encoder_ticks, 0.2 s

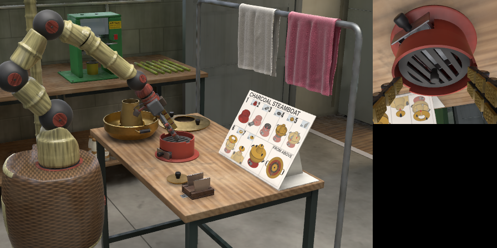R joints -11 -41 70 102 -29 19 42, 511 52 878, 54 -5 -84, 10 99 0, 108. Torso joints 79. Base. Camera -21 -2004 1620, 26 91 -31, 96 -27 0
1920,1581,2843,3214,1719,2263,2527,108,79,0,0,2048

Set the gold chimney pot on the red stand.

1880,1549,2817,3232,1725,2312,2550,108,79,0,0,2048
